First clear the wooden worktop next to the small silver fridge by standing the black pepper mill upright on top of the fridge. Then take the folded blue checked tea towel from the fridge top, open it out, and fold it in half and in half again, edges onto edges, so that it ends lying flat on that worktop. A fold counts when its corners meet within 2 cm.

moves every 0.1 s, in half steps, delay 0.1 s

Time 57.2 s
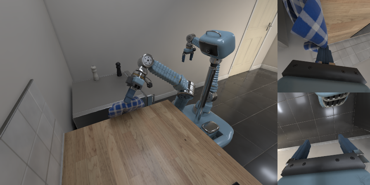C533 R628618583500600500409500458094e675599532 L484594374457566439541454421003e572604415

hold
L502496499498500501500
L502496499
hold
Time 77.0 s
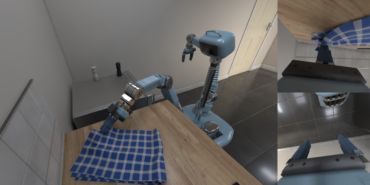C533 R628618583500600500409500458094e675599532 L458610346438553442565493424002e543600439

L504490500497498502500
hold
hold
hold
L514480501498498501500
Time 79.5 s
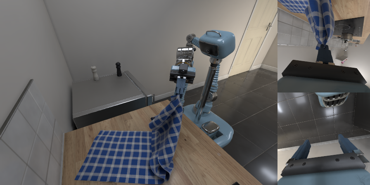C533 R628619583500600500409500458094e675599532 L540566346472539412596501471002e581593454

L608538483519474493500
L605548481522474494500
L603554482525476495500e496500489
L597560481525476495500e495500484
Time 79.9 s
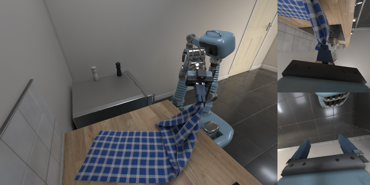C533 R628619583500600500409500458094e675599532 L561574343489550414599500488002e583593455

L594562483526478497500e500502479
L588568481527478498500
L585574483527480498500
L578580483522480499500
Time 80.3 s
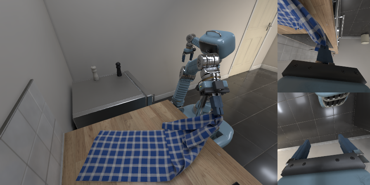C533 R628619583500600500409500458094e675599532 L579587340502565424600500502002e583593451

L574582485518482499500
L566584487514484501500
L558582489510486501500
L543570491507490500500
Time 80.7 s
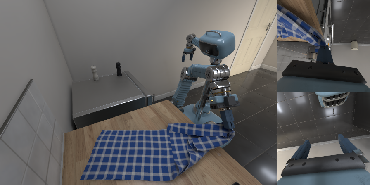C533 R628619583500600500409500458094e675599532 L592603337510573432599499513002e586594449

L529550495504494500500
L514524496502496499500
L506508499
hold
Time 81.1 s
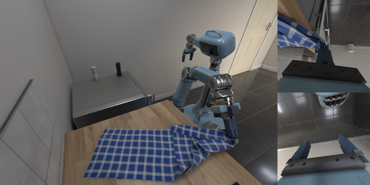C533 R628619583500600500409500458094e675599532 L598612336513574434599498517002e587594450

L500498500
hold
hold
hold
L499500498
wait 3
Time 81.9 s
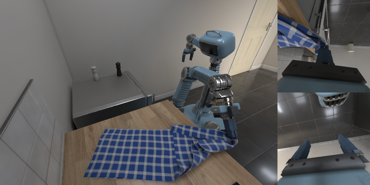C533 R628619583500600500409500458094e675599532 L598612336513574434599498517002e587594450

L502504499
L504508500
L504512500
L504510500500500500518
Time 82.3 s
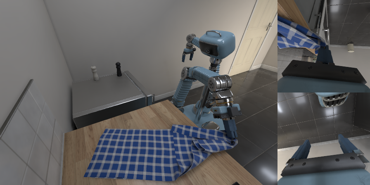C533 R628619583500600500409500458094e675599532 L598614336513574434599498517002e587594450

L503504498
L502494499500500500524
L502488499
L500482500
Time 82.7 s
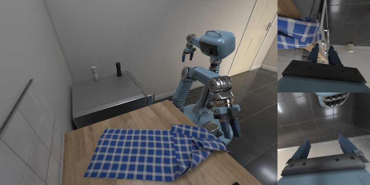C533 R628619583500600500409500458094e675599532 L598614336513574434599498517034e588594451

L499472498
L495462499
L475450496503504501500
L452446493505508501503
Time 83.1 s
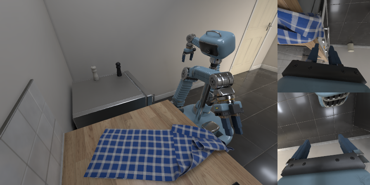C533 R628619583500600500409500458094e675599532 L598609336513574434599498517034e587594449

L421460488508514502500
L402480487511518503504
L400494486511518503500
L407496487508516502500
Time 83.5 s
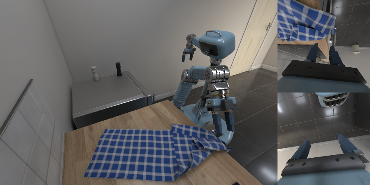C533 R628619583500600500409500458094e675599532 L583602334505578438600499507039e584595441

L428496491505512501500
L450496494505510501500
L475498496
hold
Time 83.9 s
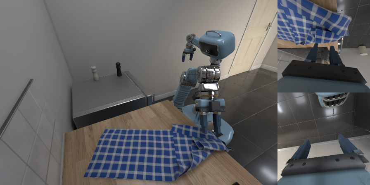C533 R628619583500600500409500458094e675599532 L570602333500581441600500499039e580596435

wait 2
L500498500
L499500498
L500510493
L501526486500502500500
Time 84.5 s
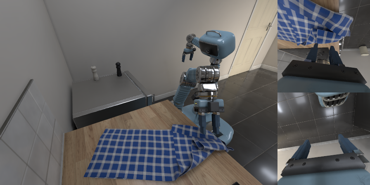C533 R628619583500600500409500458094e675599532 L569602332500581442600500499039e580596434

L501544478500504500500
L498556473500506500500
L499556478
L499548487
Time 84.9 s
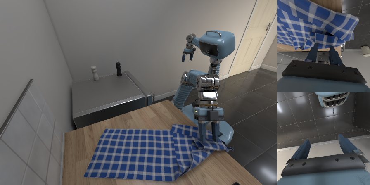C533 R628618583500600500409500458094e675599532 L569611328498581442600500496039e581596434

L501534495
L502524499
L500512500500502500500
hold
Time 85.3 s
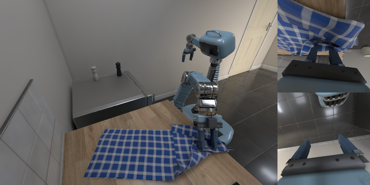C533 R628619583500600500409500458094e675599532 L569617327498581441600500496039e583596436

L500506500503500501490
L500506500503500501490
hold
L499504498500500500497
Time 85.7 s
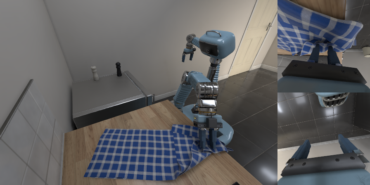C533 R628619583500600500409500458094e675599532 L569618327497581441600500496029e583596436

hold
L500504500502500499500
L500504500502500499490
L499504498502500499490
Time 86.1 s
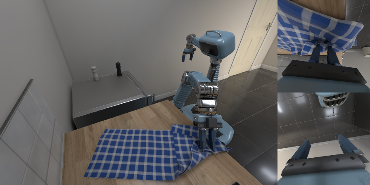C533 R628619583500600500409500458094e675599532 L569618327497581441600501496020e583596436

L501504497502500499496
hold
hold
hold
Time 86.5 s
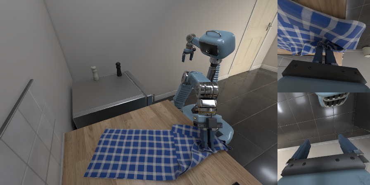C533 R628619583500600500409500458094e675599532 L569618327497581441600501496014e583596436

L500504500502500499493
L500504500502500499493
hold
hold
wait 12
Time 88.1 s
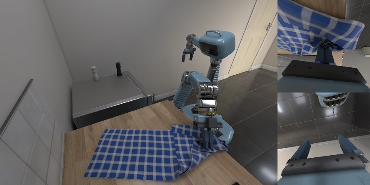C533 R628619583500600500409500458094e675599532 L569618327497581441600500496006e583596436

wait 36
L500502500
L501488497499502498500
L502472496497506495500
L502460496496506493500
L503460498497506495495
L502474499496504498500
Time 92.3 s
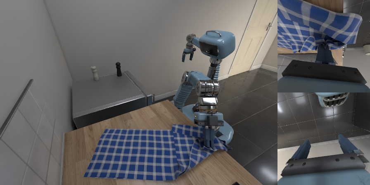C533 R628618583500600500409500458094e675599532 L569613327498580440600498493005e583596435

L502486499
hold
hold
hold
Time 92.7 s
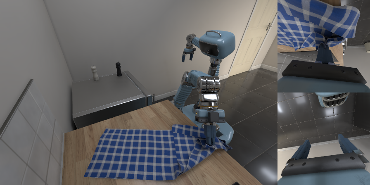C533 R628618583500600500409500458094e675599532 L569610327498579438600496491003e583596435

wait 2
L502494496498504497500
L503488494495508491500
L507482489490516483500
L507478484487522478500
L510478481485526474500
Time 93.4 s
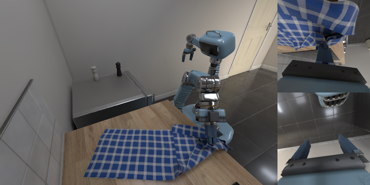C533 R628618583500600500409500458094e675599532 L570609326499577436599491487003e583596434

L511480480487526473500
L513486479488526472500
L512492477490526471500
L514498476492526470500
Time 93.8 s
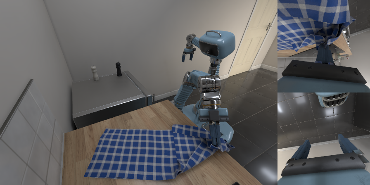C533 R628618583500600500409500458094e675599532 L572605322500571430592472472003e586597434

L514500476494526469500
L516502477495526468500
L515506478495526468500
L516510477498526469500
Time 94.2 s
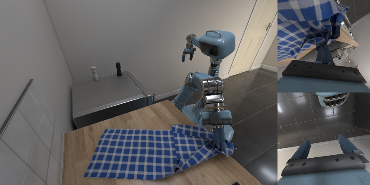C533 R628618583500600500409500458094e675599532 L574605317502568427578453458003e588598432

L516514477498526469500
L517518478500526468500
L518520480503526468500
L518522480504526467500
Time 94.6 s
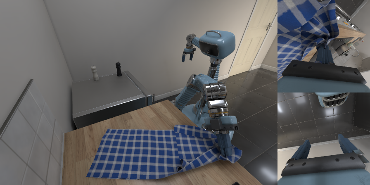C533 R628618583500600500409500458094e675599532 L578608313503567425558438447003e592599429

L517524478505526469500
L518524480504524470500
L518522480503522473500
L514518485503518477500
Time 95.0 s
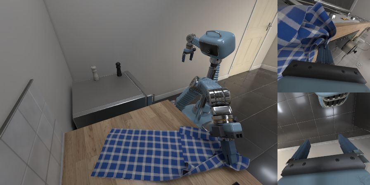C533 R628618583500600500409500458094e675599532 L581613309504568427534430437003e595602424

L510510490503512485521
L504502495502506492500
L502494499500502496528
L500490500
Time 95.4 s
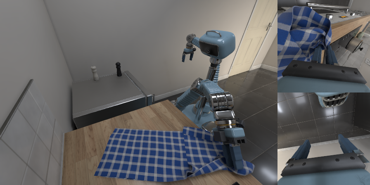C533 R628618583500600500409500458094e675599532 L583616307505569427520428433024e597604422

L500490500
L502476496501500502500
L501458497502500503504
L489440502502496508500
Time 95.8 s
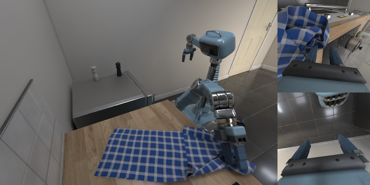C533 R628618583500600500409500458094e675599532 L583613307506568427519428434040e596604421

L467434507505492516506
L439452519507488524500
L419480528511486531507
L410498536513484534500
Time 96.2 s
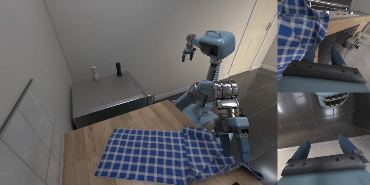C533 R628618583500600500409500458094e675599532 L578602308502571430528432432050e589606414

L408502537511484535506
L407502535511484535500
L407502535511484535506
L407504535514484536500
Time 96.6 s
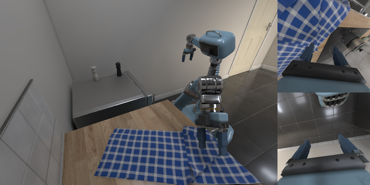C533 R628618583500600500409500458094e675599532 L560602315493575435550446432063e583604416

L407502535513486534507
L407502535511486535500
L407500535511486535506
L408500537512484537500
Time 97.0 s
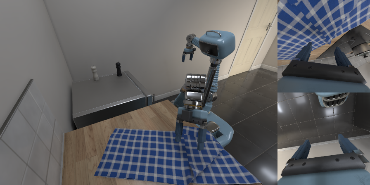C533 R628618583500600500409500458094e675599532 L542603322481577440567465435076e579602418

L409500534514484536506
L412500532512486532500
L420500530511488531500
L440498523507490524500
